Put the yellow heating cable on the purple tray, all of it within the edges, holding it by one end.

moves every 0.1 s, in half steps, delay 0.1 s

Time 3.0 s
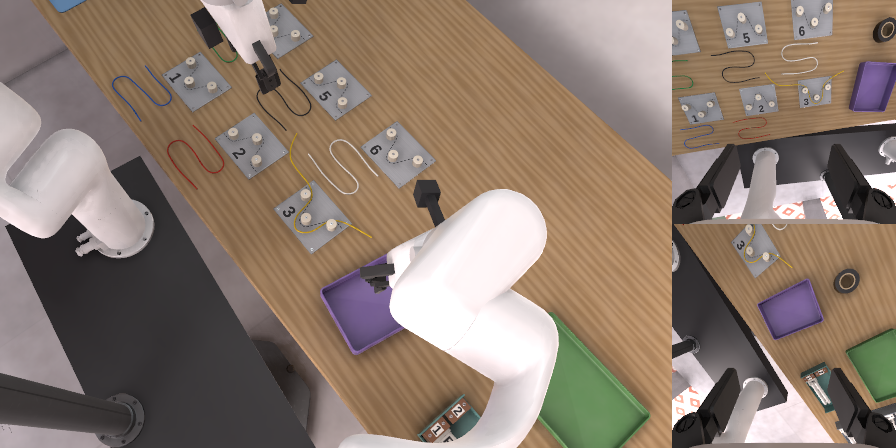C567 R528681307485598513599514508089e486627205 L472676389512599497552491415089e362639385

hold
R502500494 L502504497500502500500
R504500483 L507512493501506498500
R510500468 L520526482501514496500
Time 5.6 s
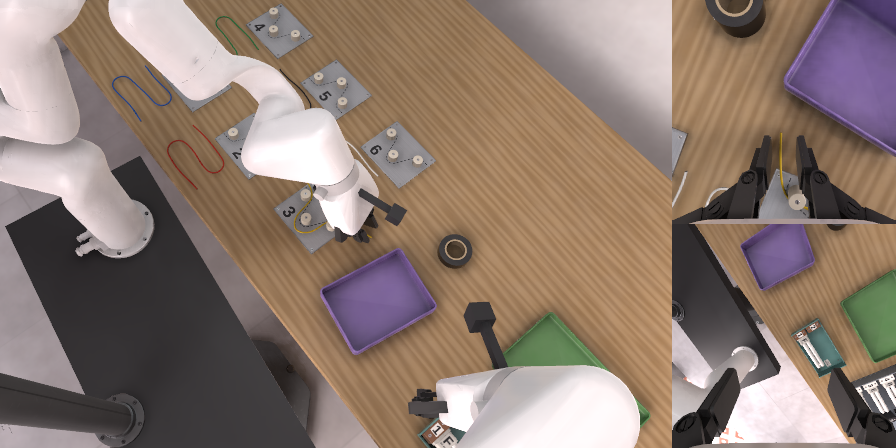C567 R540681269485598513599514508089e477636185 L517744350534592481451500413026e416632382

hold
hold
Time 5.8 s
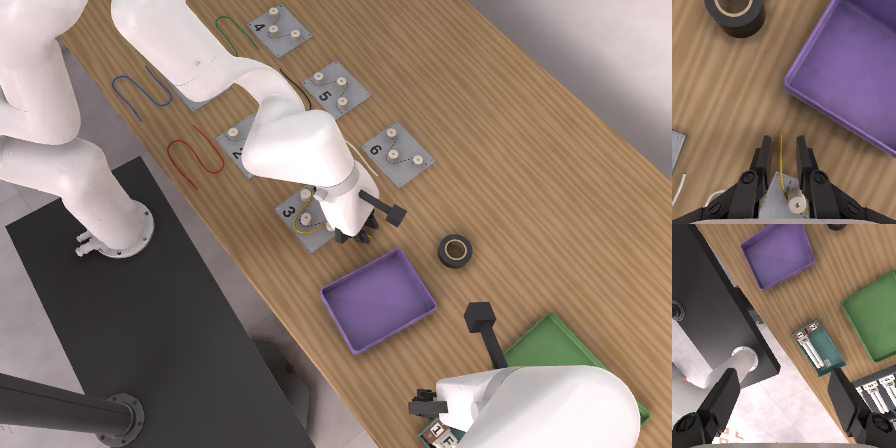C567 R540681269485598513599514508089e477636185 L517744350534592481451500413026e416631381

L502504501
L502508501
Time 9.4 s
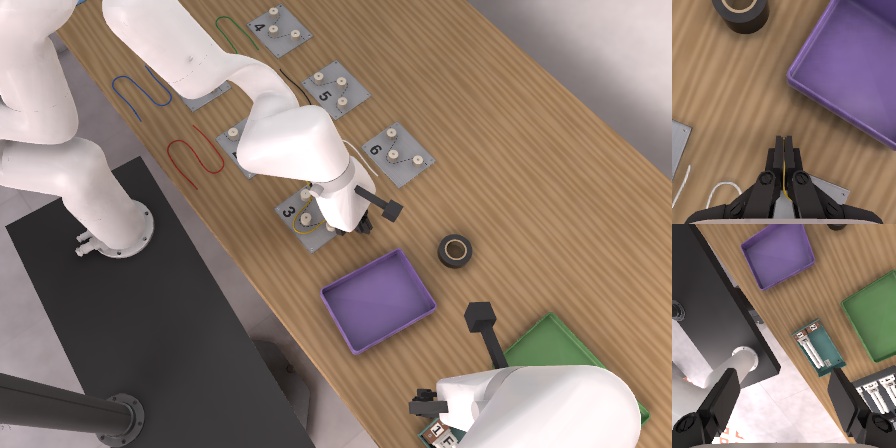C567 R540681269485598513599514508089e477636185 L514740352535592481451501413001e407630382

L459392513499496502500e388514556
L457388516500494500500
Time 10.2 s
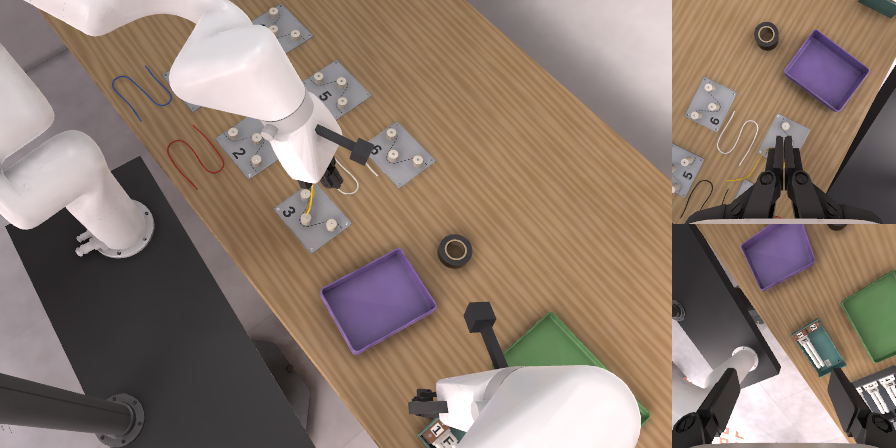C567 R540681269485598513599514508089e477636185 L501701356537591483459500409001e376638394

L475378490500490500500e483506500
L479378485499492502500e497498493
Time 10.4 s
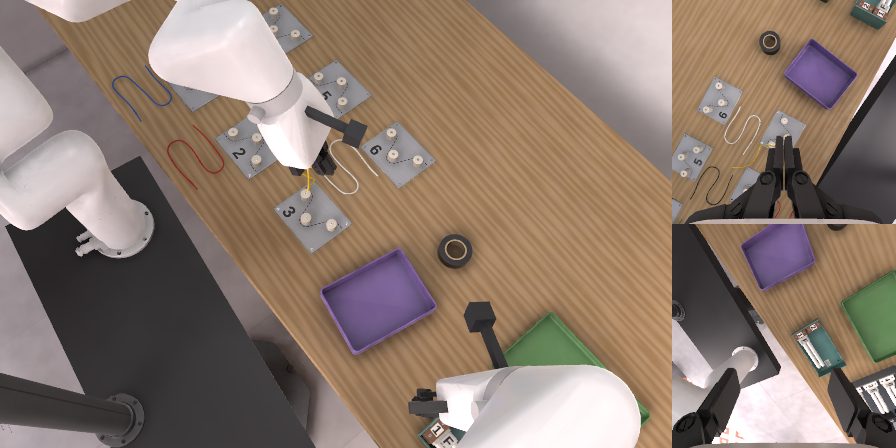C567 R540681269485598513599514508089e477636185 L497687355539591485462501407001e371640395

L486378475499492502500e509488487
L492378465499492502500e520480478
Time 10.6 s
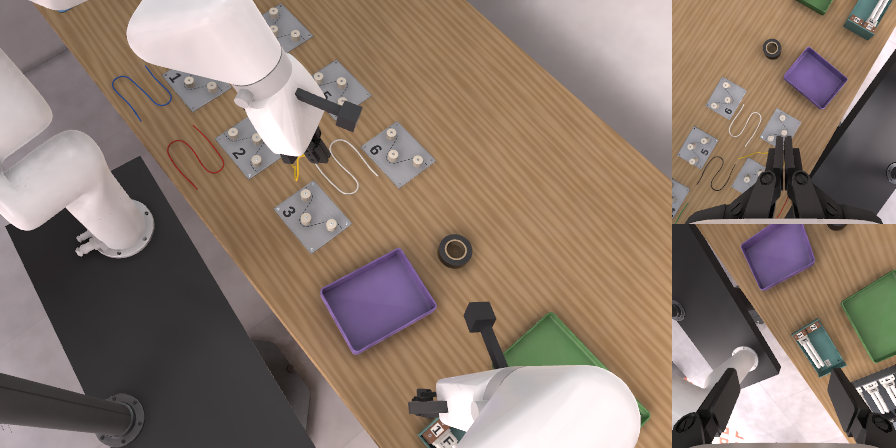C567 R540681269485598513599514508089e477636185 L495675354539591486465500406001e371640395

L503388451500492500500e533470470
L513396439500492500500e543464459
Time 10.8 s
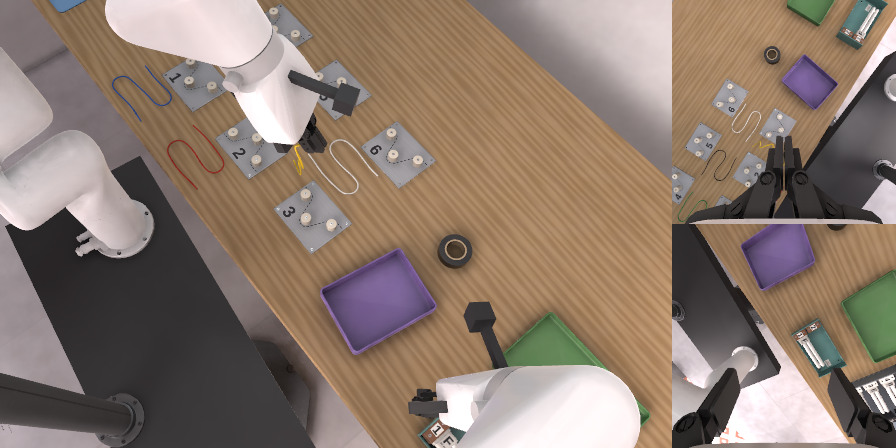C567 R540681269485598513599514508089e477636185 L495667352540591486467500406001e372639393

L525412425500492500500e554460447
L538428414500492500500e561460440
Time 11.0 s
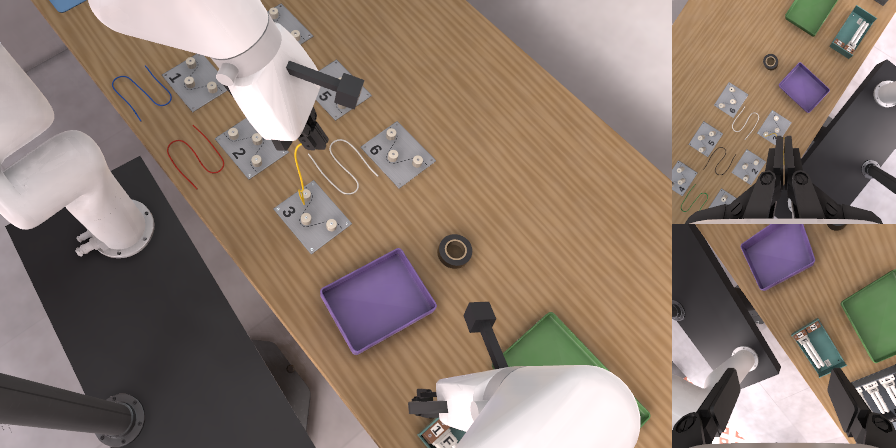C567 R540681269485598513599514508089e477636185 L496655345540591488470500405001e379634388

L544450409500492500500
L548468414498492499500
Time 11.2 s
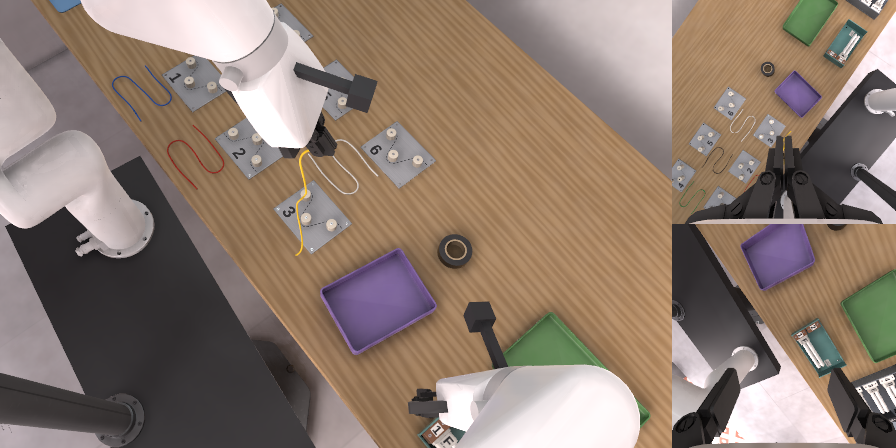C567 R540681269485598513599514508089e477636185 L500648336541591489473500404001e385630381

L548482421498494499500
L545494429
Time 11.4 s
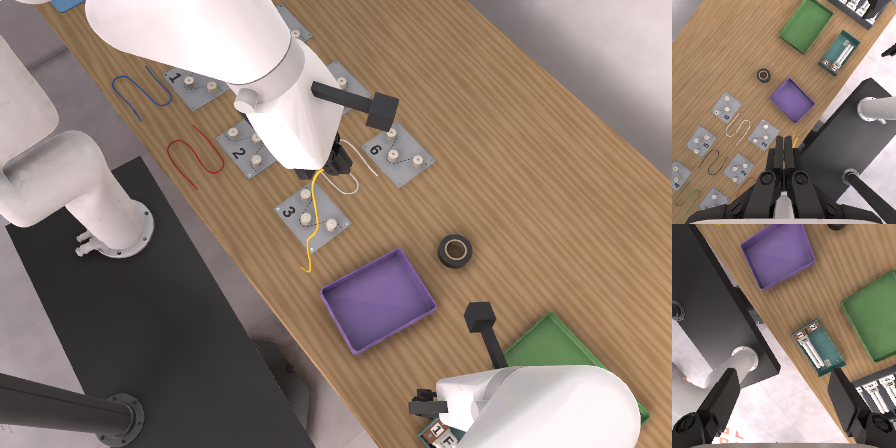C567 R540681269485598513599514508089e477636185 L503646330541591489475500403001e388629378

L538500439
L533500450
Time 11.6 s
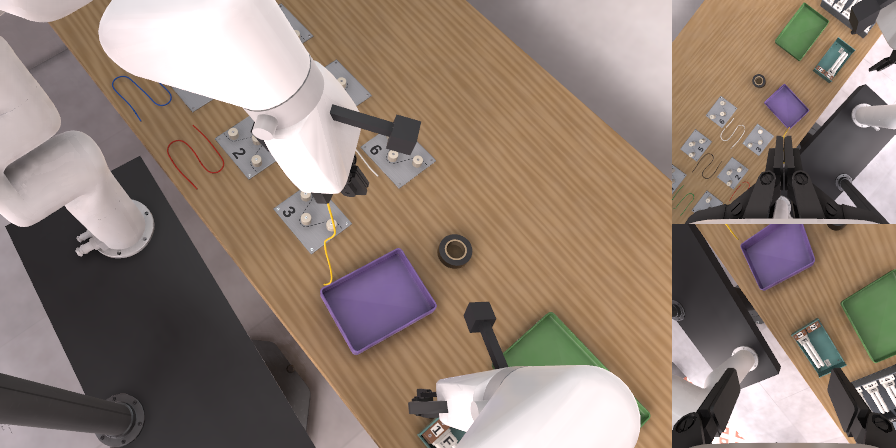C567 R540681269485598513599514508089e477636185 L509645322541591490476500403001e394626371

L527502458
L520502468
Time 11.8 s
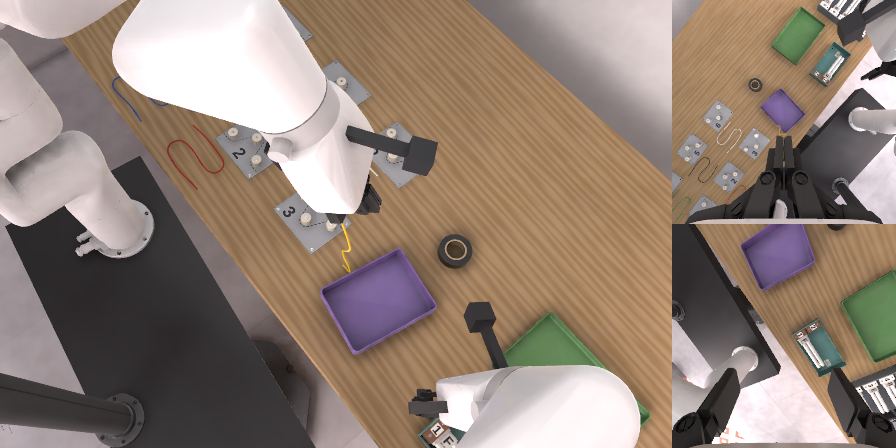C567 R540681269485598513599514508089e477636185 L511645318541591490476500403001e396626369

L513502478
L509500487
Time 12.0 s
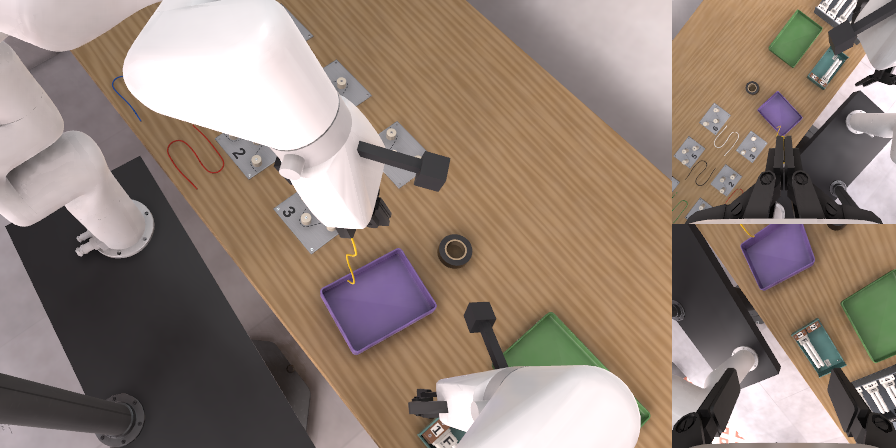C567 R540681269485598513599514508089e477636185 L513645315541591490476500403001e398626366

L505500493
hold
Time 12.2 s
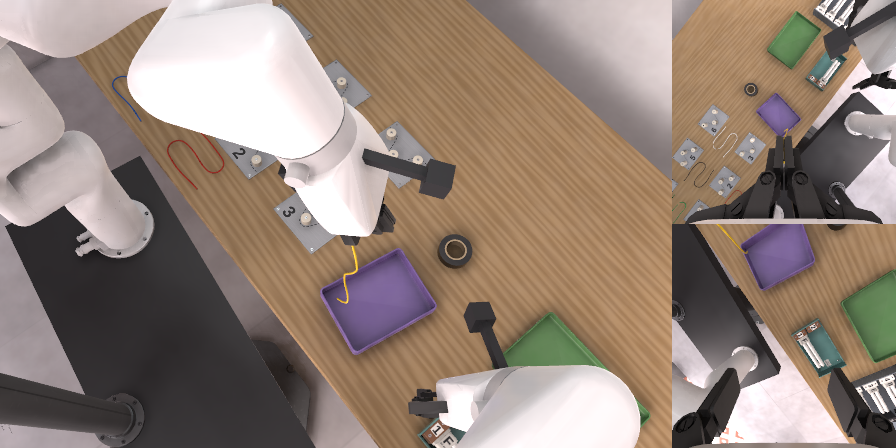C567 R540681269485598513599514508089e477636185 L514645313541591490476500403001e399626365

hold
hold
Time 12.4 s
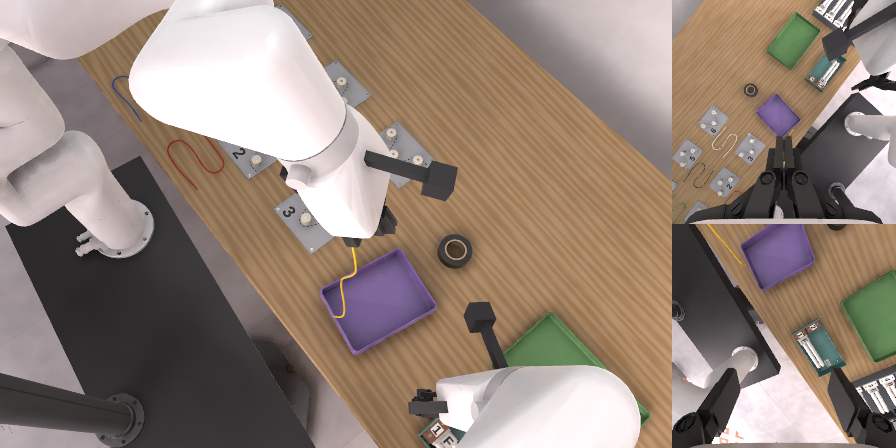C567 R540681269485598513599514508089e477636185 L515645313541590490476500403001e399626365

hold
L500500500
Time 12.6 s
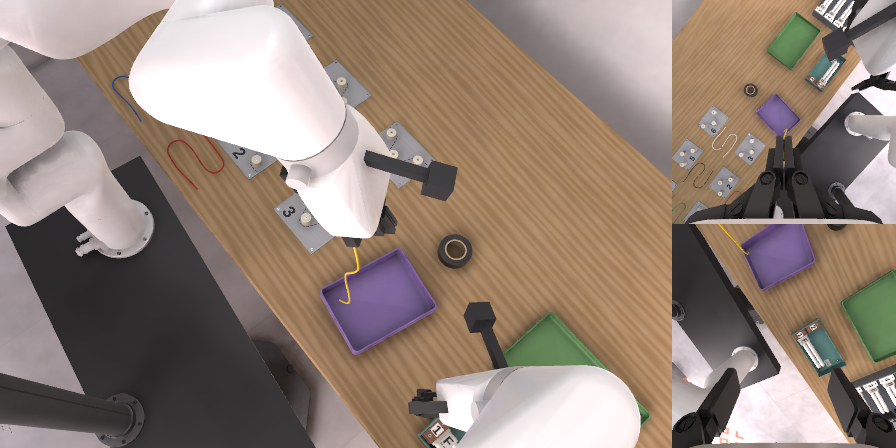C567 R540681269485598513599514508089e477636185 L514645313541590490476500403001e399626365

hold
hold
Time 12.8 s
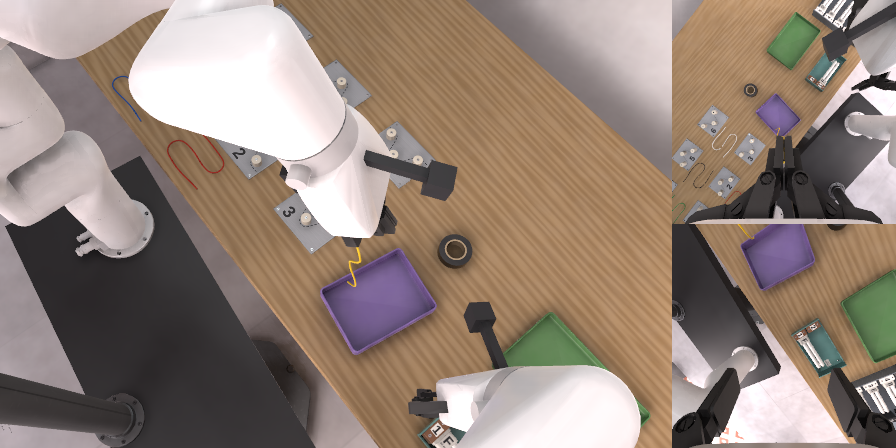C567 R540681269485598513599514508089e477636185 L514645313541590490476500403001e399626365

L500500500500498500500
hold
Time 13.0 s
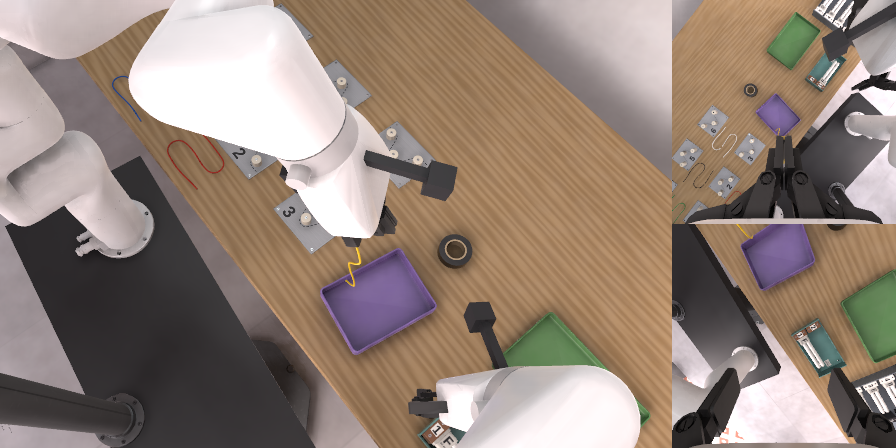C567 R540681269485598513599514508089e477636185 L514645313541590490476500403001e399626365

hold
L501510498500502500500
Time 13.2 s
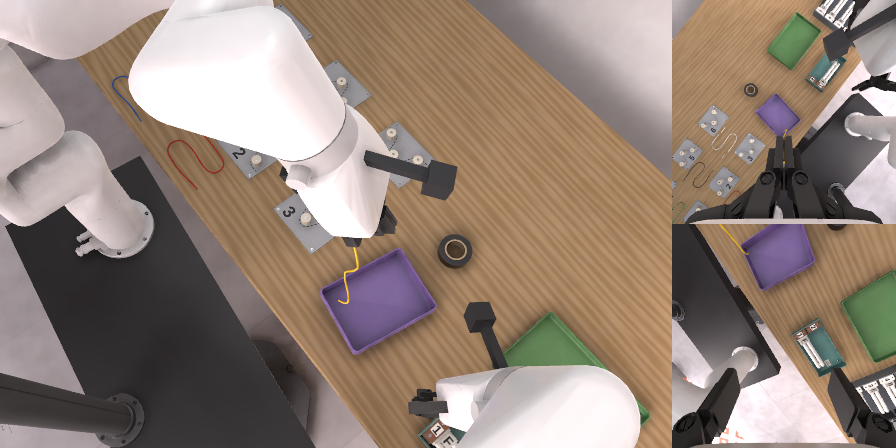C567 R540681269485598513599514508089e477636185 L514645313541590490477500403001e399626365

L501522496
L504544491500504500500
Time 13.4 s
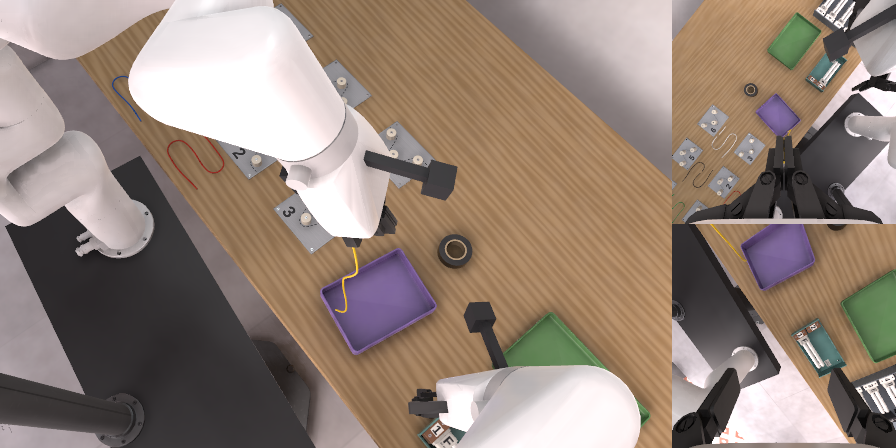C567 R540681269485598513599514508089e477636185 L515646313542590490476500403001e399626365

L507558486500504500500
L514576488502506501500
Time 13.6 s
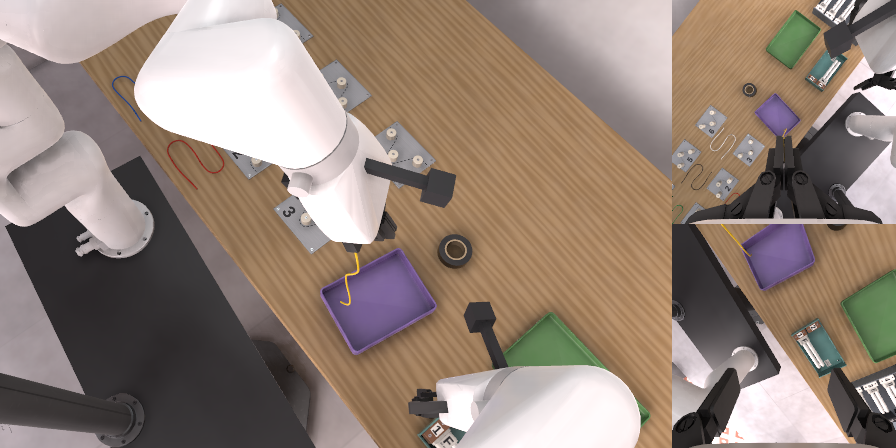C567 R540681269485598513599514508089e477636185 L515651312541590489475500403001e398626365

L519584494
L527588514500506500500
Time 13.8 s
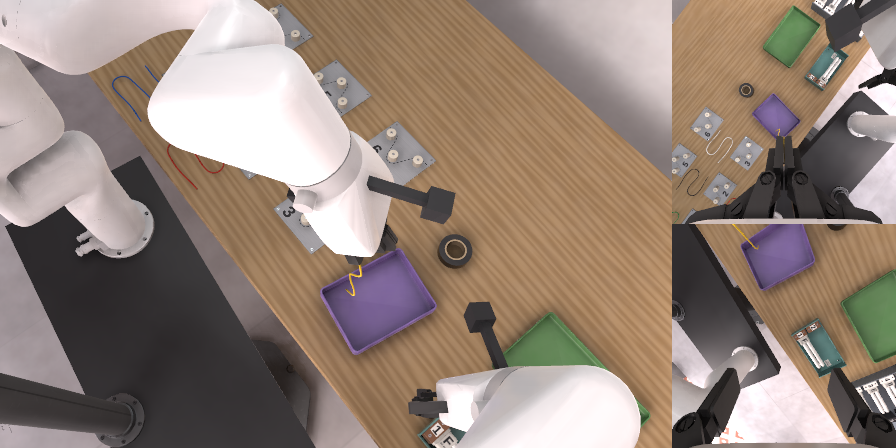C567 R540681269485598513599514508089e477636185 L516658311540591489473500404001e399626365

L534588531
L541588550500506500500e510500507
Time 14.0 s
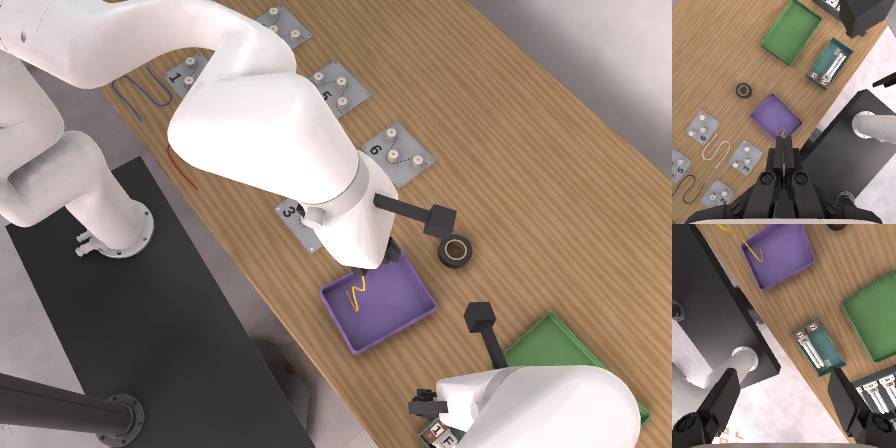C567 R540681269485598513599514508089e477636185 L518664311540591489472501404001e399626365

L542588556500506500500
L537588548500506500500
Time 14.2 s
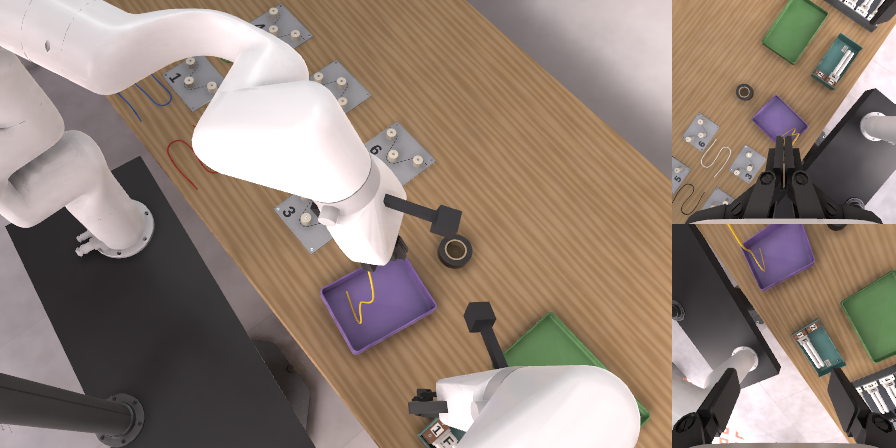C567 R540681269485598513599514508089e477636185 L523675317540591488470501405001e401626365

L530586533498504499500
L519588504500506500500
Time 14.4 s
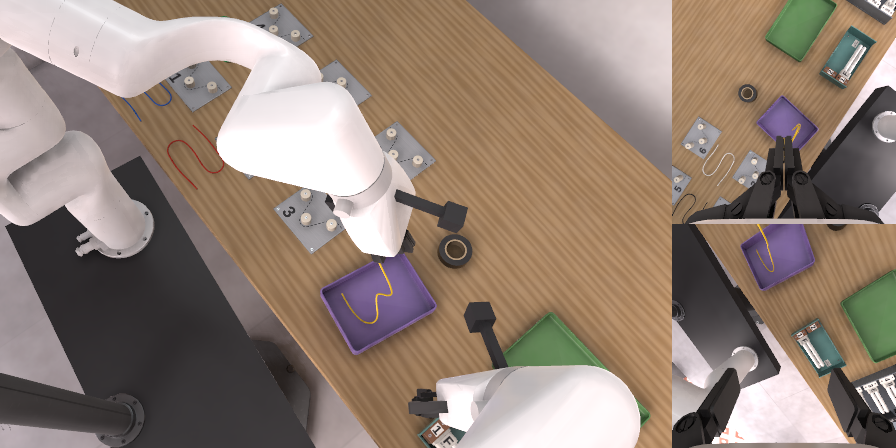C567 R540681269485598513599514508089e477636185 L526683321539591487468500405001e402626364

L512588489500504500500
L505588472500506500500
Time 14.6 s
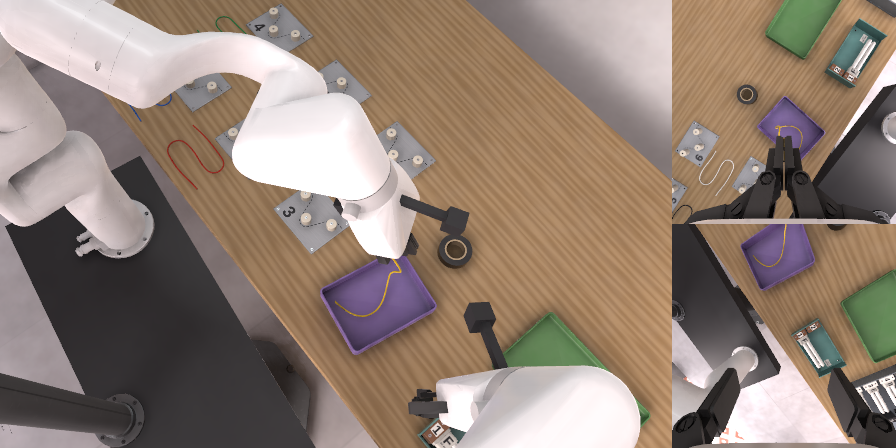C567 R540681269485598513599514508089e477636185 L528691322539591487467500406001e405626361

L499588470500506500500
L497588483500506500500
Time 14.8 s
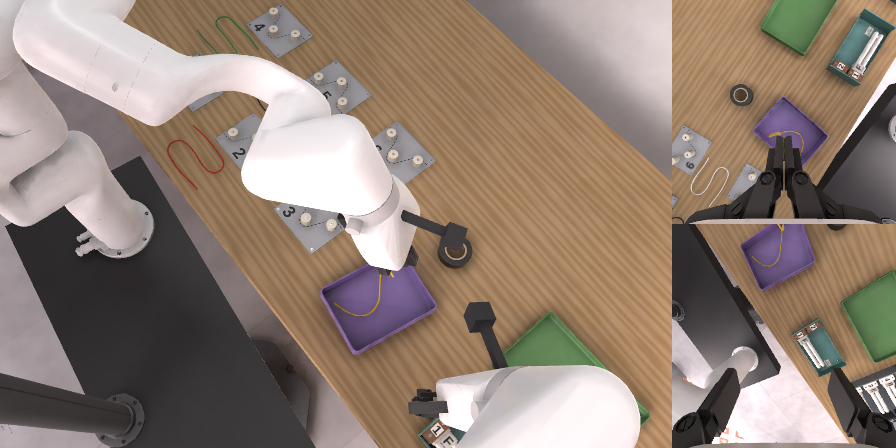C567 R540681269485598513599514508089e477636185 L528700319538591486465500406001e407626358

L496586499
L493588514500504500500
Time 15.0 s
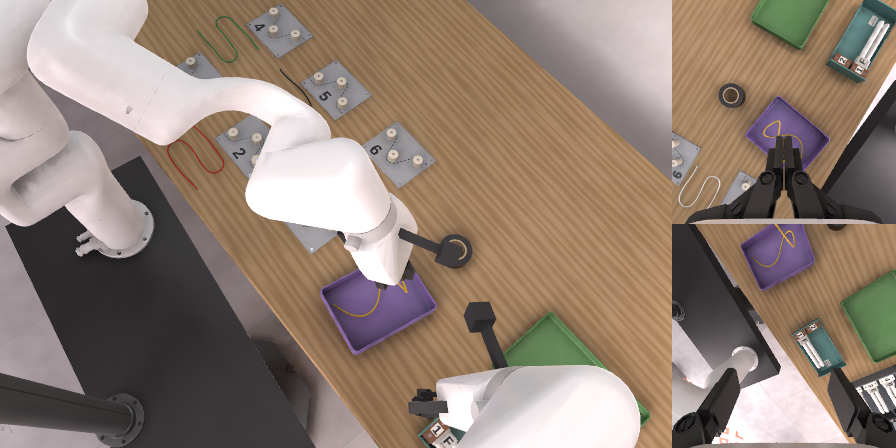C567 R540681269485598513599514508089e477636185 L528708317538591485463500407001e409627356

L490586522500506500500
L480588518500506500500
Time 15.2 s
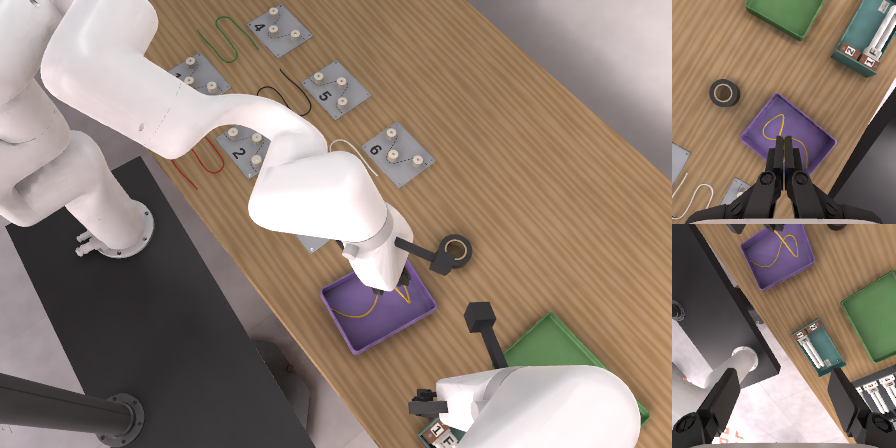C567 R540681269485598513599514508089e477636185 L527716319537592485462500407001e411627354

L472588509500506500500
L463582494
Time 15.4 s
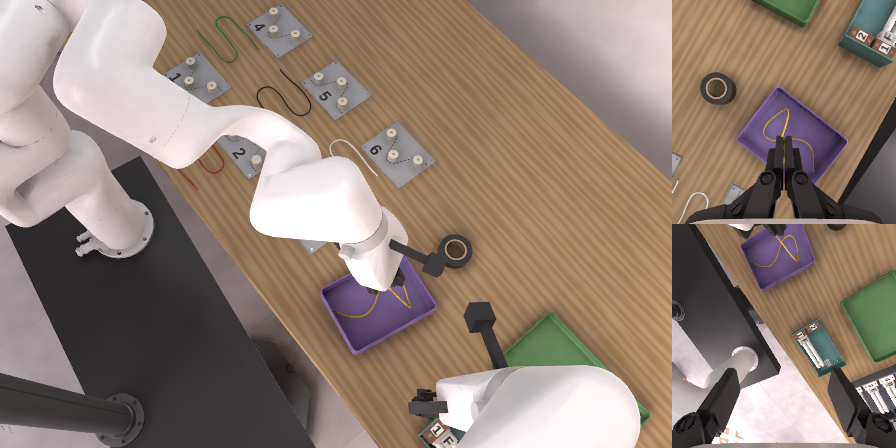C567 R540681269485598513599514508089e477636185 L525724321537592484460500408001e412627352

L460576487500504500500
L460566480500504500500
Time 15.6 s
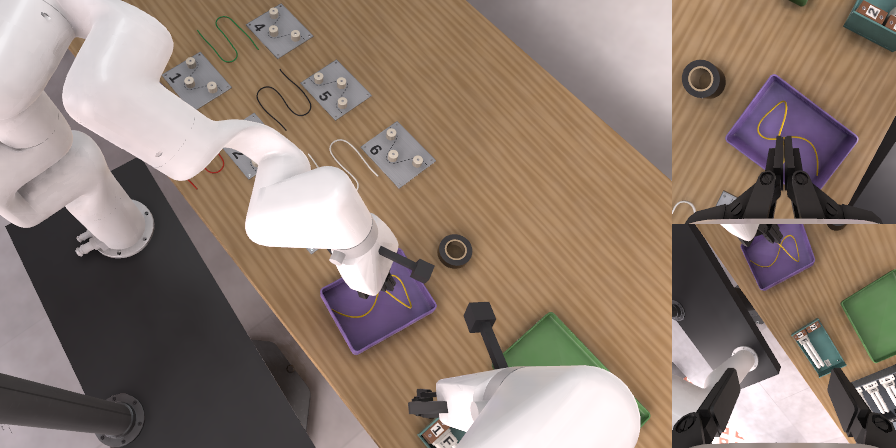C567 R540681269485598513599514508089e477636185 L522732320536592484459500409001e413628350

L463556477
L469544478500502500500
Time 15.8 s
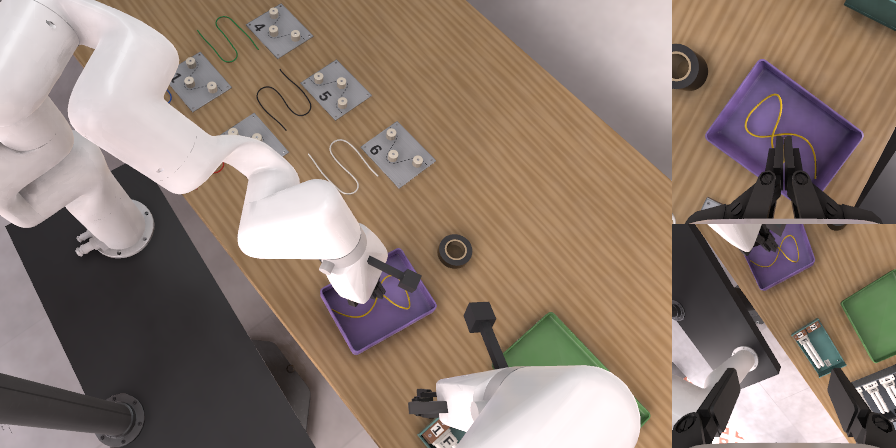C567 R540681269485598513599514508089e477636185 L518738318536592483458500409001e414628349

L475534480500502500500
L484524489
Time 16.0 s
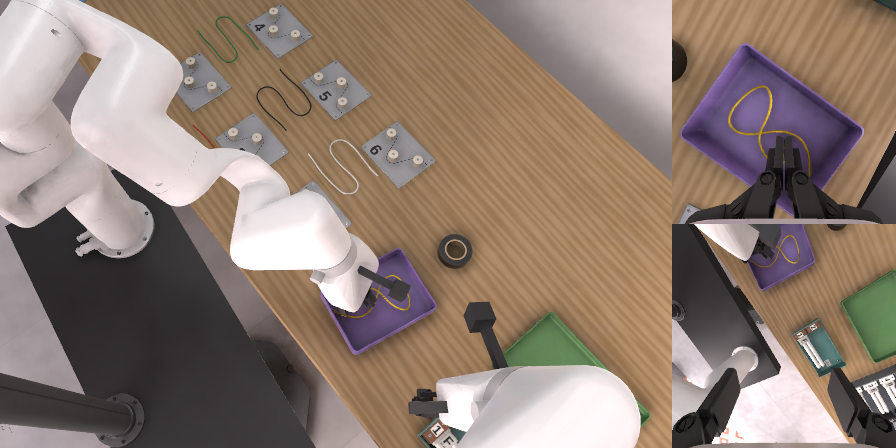C567 R540681269485598513599514508089e477636185 L516741316536592483457500410001e415629348

L489514492
hold
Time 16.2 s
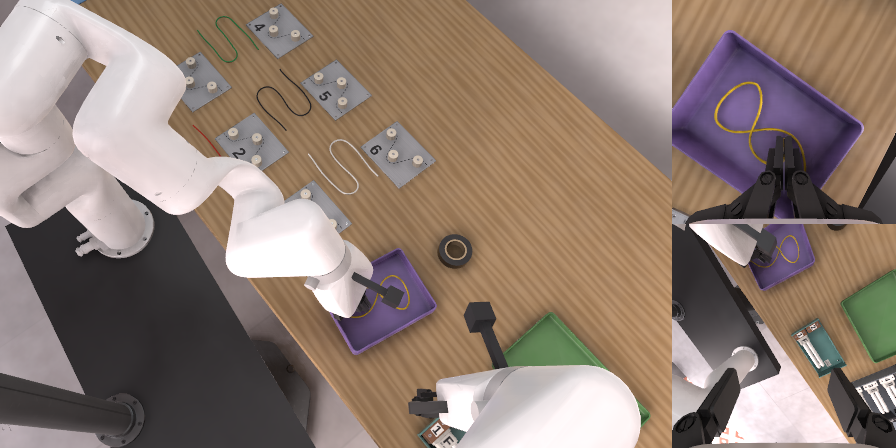C567 R540681269485598513599514508089e477636185 L514744315536592483457500410001e416629347

hold
hold
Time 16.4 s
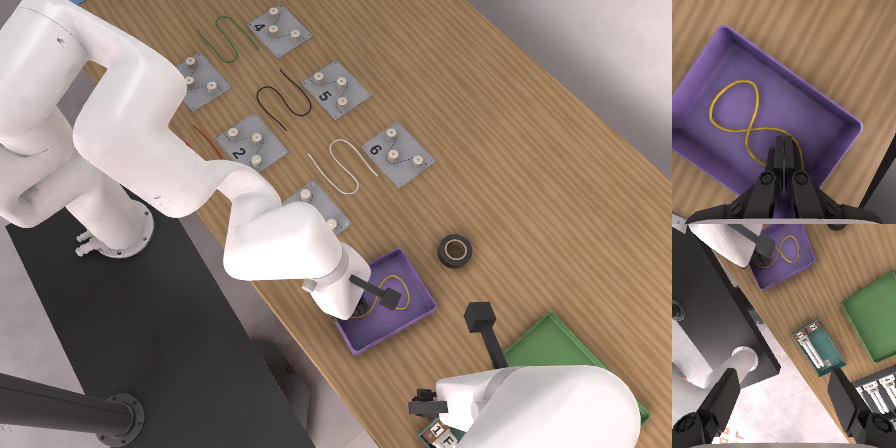C567 R540681269485598513599514508089e477636185 L513745314536592483457500410001e416629346

L501500498500500500515
hold
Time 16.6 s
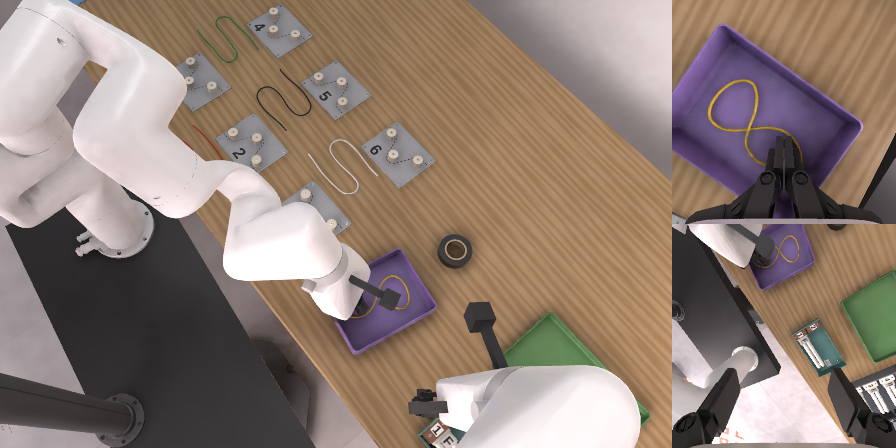C567 R540681269485598513599514508089e477636185 L513745314536592483457500410003e416629346

hold
hold
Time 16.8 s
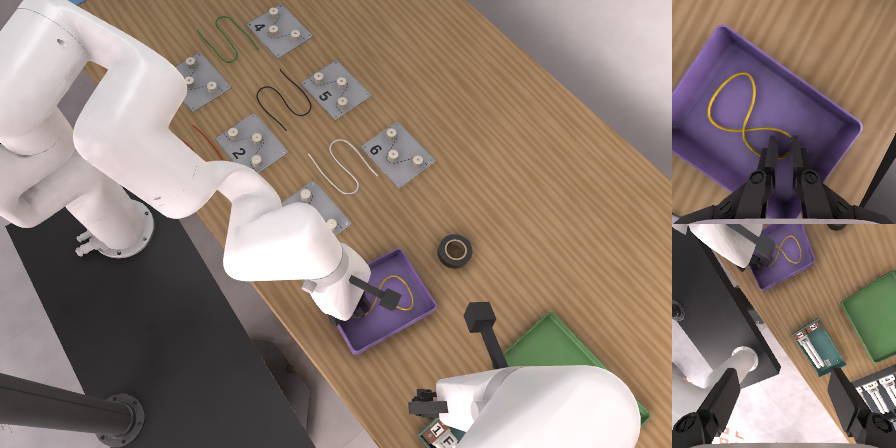C567 R540681269485598513599514508089e477636185 L514745314536592483457500410016e416629346

L500498500
L500488500
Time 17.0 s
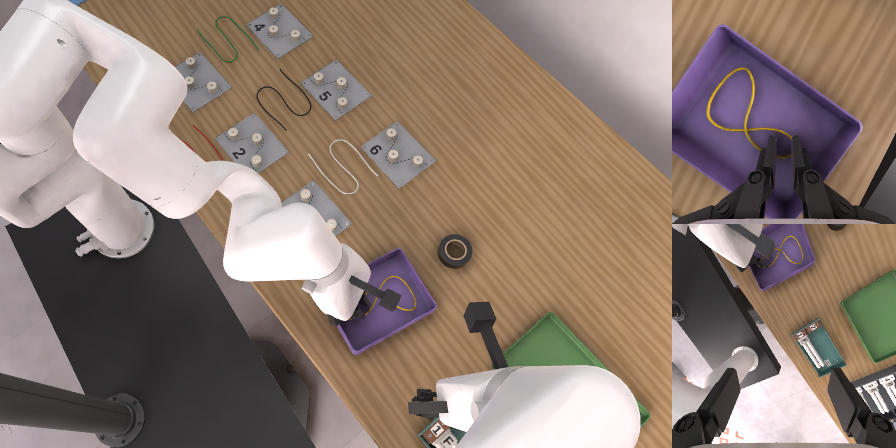C567 R540681269485598513599514508089e477636185 L514745314536592483457500410016e416629346

L499476502
L496452502
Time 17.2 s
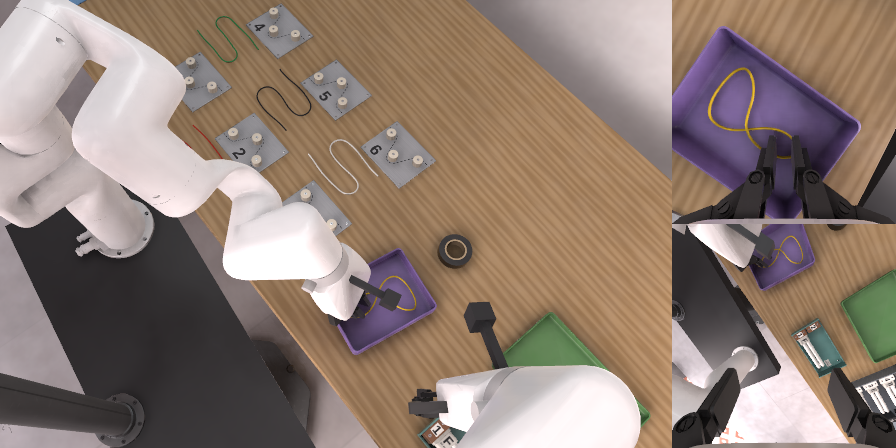C567 R540681269485598513599514508089e477636185 L514744314536592483457500410016e415629347

L492432504500500500540
L487406505500502500540
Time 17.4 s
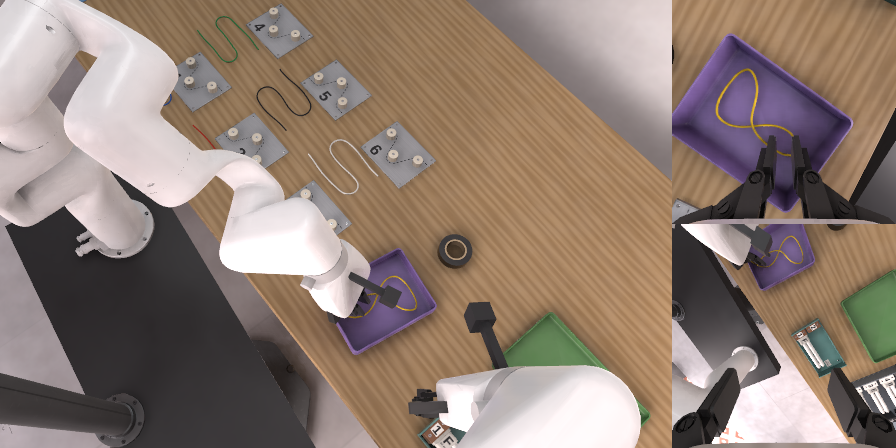C567 R540681269485598513599514508089e477636185 L513737314536592483457500410016e411627352

L479398512500500500540e440490590
L476398513500500500540
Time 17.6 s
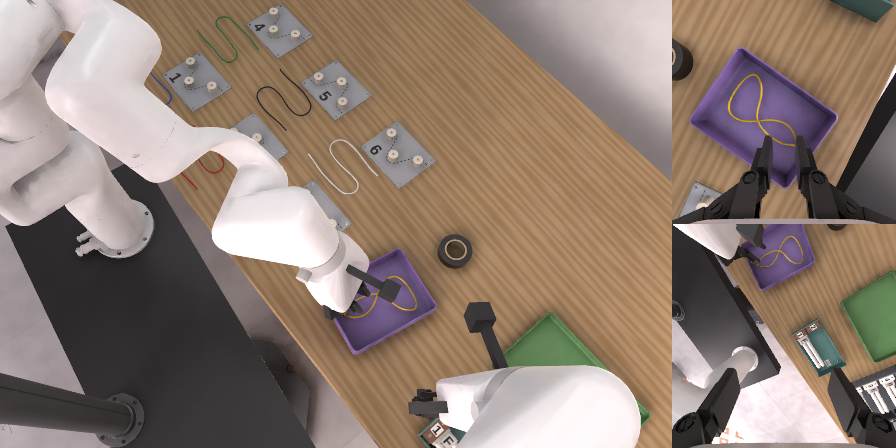C567 R540681269485598513599514508089e477636185 L511728315536592483456501410041e405626360

L478414514499500502540
L482438509500500503528
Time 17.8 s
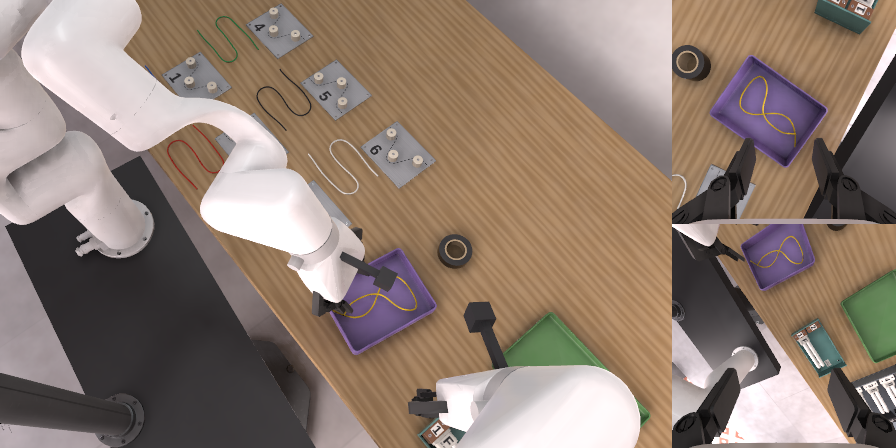C567 R540681269485598513599514508089e477636185 L509719317536592483456500410079e399626367

L488458506
L493480503
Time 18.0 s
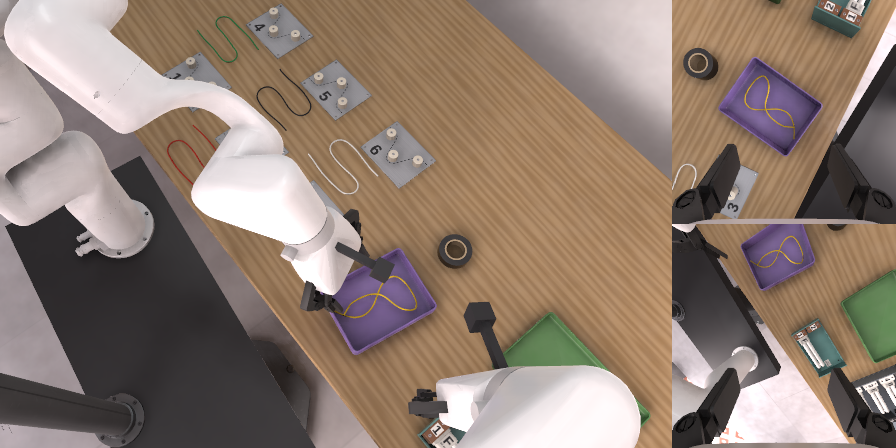C567 R540681269485598513599514508089e477636185 L508715317536592483457500410089e397626369

hold
hold
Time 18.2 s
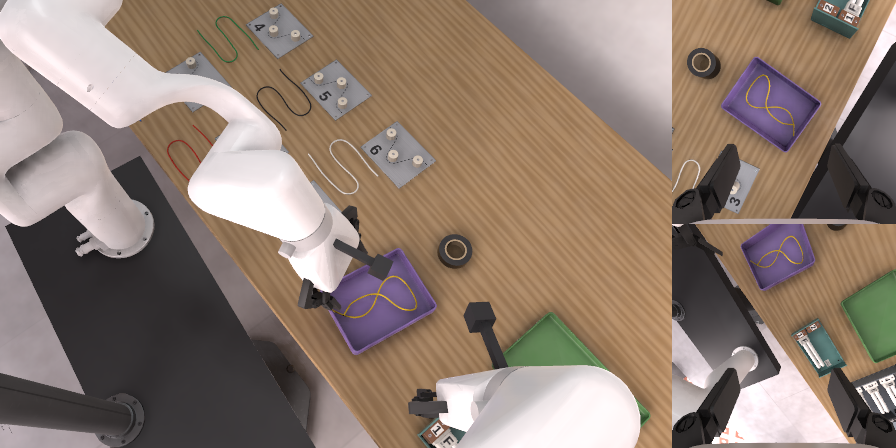C567 R540681269485598513599514508089e477636185 L507714318536592483457500410089e396626371

hold
hold
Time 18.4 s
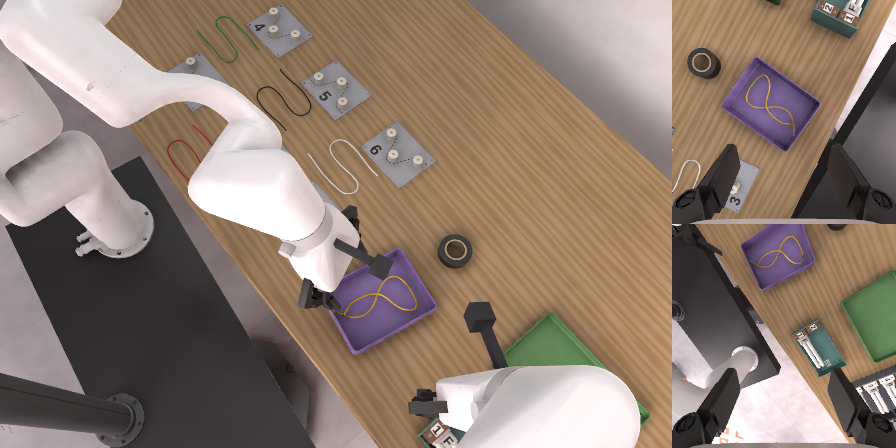C567 R540681269485598513599514508089e477636185 L507714317536592483457500410089e396626371

hold
hold
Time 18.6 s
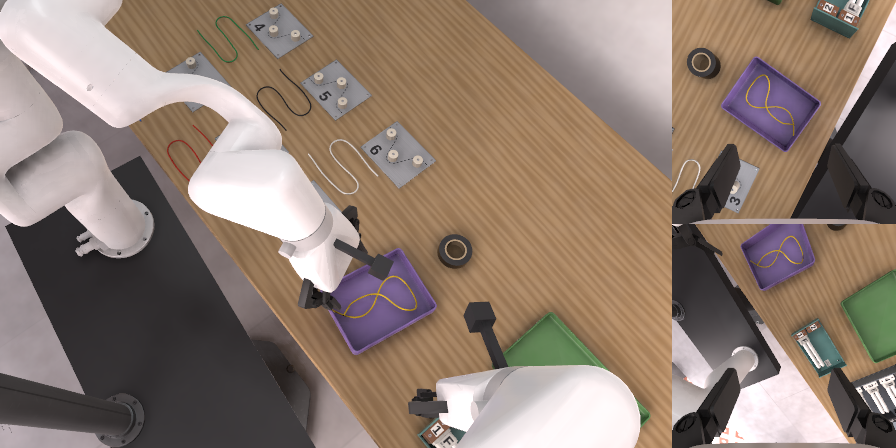C567 R540681269485598513599514508089e477636185 L507714317536592483457500410089e396626371

hold
hold
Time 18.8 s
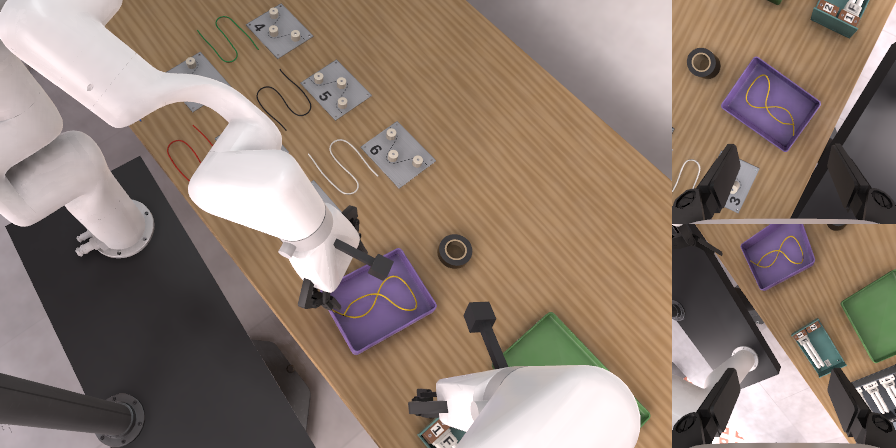C567 R540681269485598513599514508089e477636185 L507714317536592483457500410089e396626371

hold
hold
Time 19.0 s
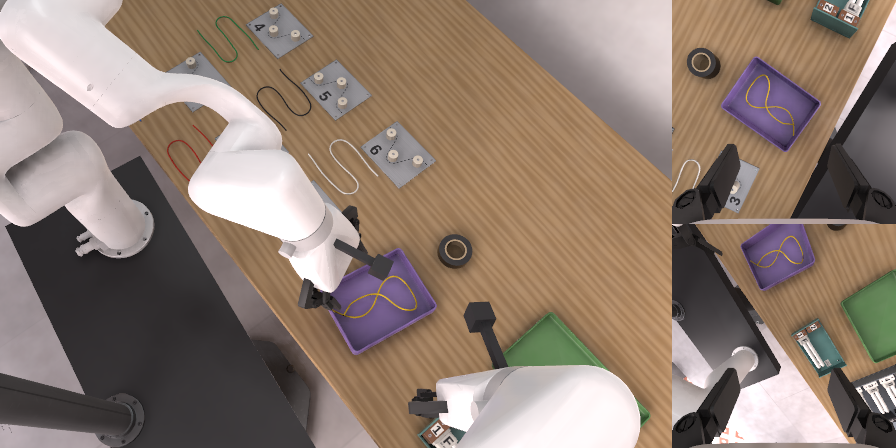C567 R540681269485598513599514508089e477636185 L507714317536592483457500410089e396626371

done
